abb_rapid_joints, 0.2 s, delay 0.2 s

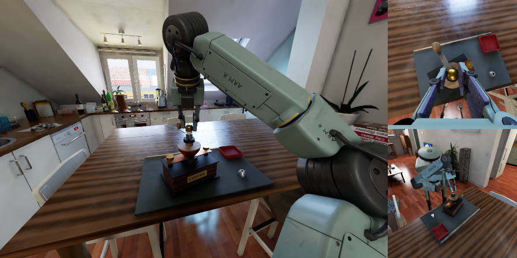R joints 41 124 -46 92 -74 109 53, 653 131 228, 47 11 -87, 23 -97 0, 25. Torso joints 599. Base. Head 13 19. Camera 247 21 352, 92 21 -33, 22 -97 0
MoveAbsJ [41.5,124.0,-45.5,91.6,-73.7,109.0,52.8], vmax, fine, tool0;
g_MoveTo 25.4;
Set_torso [599.2];
Set_base [0.0,0.0,0.0];
Set_head [12.9,19.0];

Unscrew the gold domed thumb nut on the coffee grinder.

MoveAbsJ [41.2,122.1,-43.8,90.9,-73.0,108.9,46.0], vmax, fine, tool0;
g_MoveTo 15.3;
Set_base [-0.1,0.1,0.0];
